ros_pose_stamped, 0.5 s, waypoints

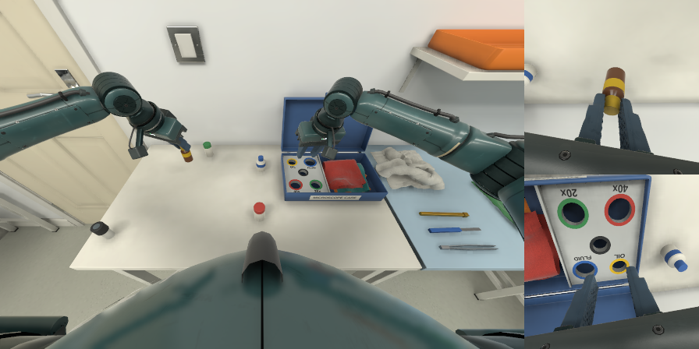R 521 -138 131, 28 12 -95, -19 98 7, 36. L 525 238 158, 40 -15 -90, 35 94 0, 18. Base. Head 0 48. Camera 108 0 492, 67 0 -74, 0 -100 0
right_pose: {position: {x: 0.5209, y: -0.1380, z: 0.1313}, orientation: {x: -0.088, y: 0.984, z: 0.048, w: 0.146}}
right_gripper: {position: 0.0357}
left_pose: {position: {x: 0.5254, y: 0.2381, z: 0.1576}, orientation: {x: 0.173, y: 0.960, z: -0.041, w: 0.217}}
left_gripper: {position: 0.0180}
base: {forward: 0.0000, left: 0.0000, turn_left: 0.000}
head: {pan: 0.000, tilt: 0.838}

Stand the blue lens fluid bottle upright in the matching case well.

right_pose: {position: {x: 0.5597, y: -0.0053, z: 0.1141}, orientation: {x: -0.153, y: 0.971, z: 0.040, w: 0.178}}
right_gripper: {position: 0.0387}
left_pose: {position: {x: 0.5255, y: 0.2382, z: 0.1577}, orientation: {x: 0.173, y: 0.960, z: -0.042, w: 0.217}}
left_gripper: {position: 0.0153}
base: {forward: 0.0000, left: 0.0001, turn_left: 0.000}
head: {pan: -0.002, tilt: 0.836}
